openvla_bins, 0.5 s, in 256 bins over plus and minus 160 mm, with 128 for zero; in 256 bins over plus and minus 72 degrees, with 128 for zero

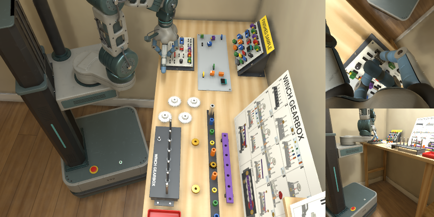R 12 -249 1262, 1 59 81, 7 -81 59, 84, tips 0 -126 136, 13 0 156, 0 -23 110, -13 0 156. Base. Camera 1725, -1 -59 -81

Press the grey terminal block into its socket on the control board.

128 130 129 128 127 127 134 128 128 128 128 128 128 128 128 128 128 128 128 128 128 128
